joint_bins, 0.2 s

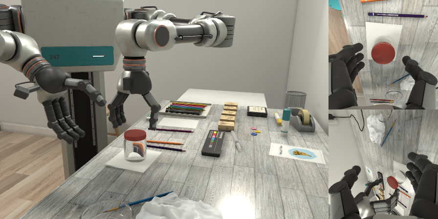R joints 75 36 -78 101 -113 46 14, 609 -4 160, 46 61 -64, -39 -51 -77, 101, tips 0 -60 145, 23 59 147, 0 59 147, -23 59 147. L joints 85 33 -89 95 -94 89 114, 524 130 109, 0 0 -100, 61 79 0, 84, tips 0 52 145, 23 -50 146, 0 -50 147, -23 -50 147. Torso joints 611. Base. Camera 1244 -18 359, -91 29 -28, 30 95 1

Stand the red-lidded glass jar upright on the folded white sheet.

128 128 128 128 128 128 128 204 128 128 128 128 128 128 128 128 128 128 128 128 138 128 135 129 138 139 129 171 128 128 128 128 128 128 128 128 128 128 128 128 128 128 128 128
